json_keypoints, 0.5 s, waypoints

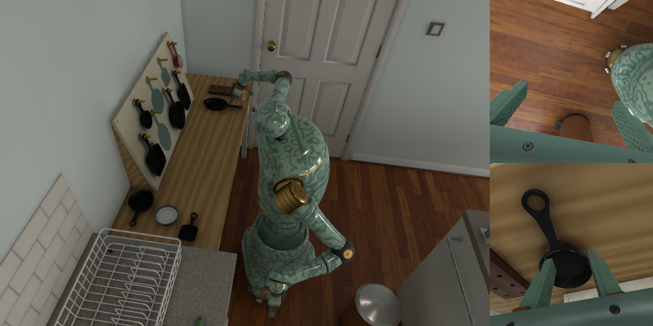R 203 -759 870, 39 -13 -91, 31 95 0, 43. L 159 457 696, 2 -1 -100, -24 -97 0, 110. Base. Camera 420 1010 2218, -12 -67 -73, -99 14 4
{"right": {"points": [156.2, -744.1, 979.1, 193.0, -789.6, 869.6, 212.9, -729.4, 869.7]}, "left": {"points": [156.4, 457.4, 815.9, 143.1, 393.5, 696.0, 174.3, 519.7, 695.7]}, "base": [0.0, 0.0, 0.000]}

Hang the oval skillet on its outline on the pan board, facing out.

{"right": {"points": [131.1, -767.2, 969.5, 165.6, -812.7, 859.3, 186.0, -752.6, 859.1]}, "left": {"points": [156.7, 457.4, 815.8, 143.4, 393.5, 695.9, 174.7, 519.7, 695.7]}, "base": [0.0, 0.2, 0.000]}
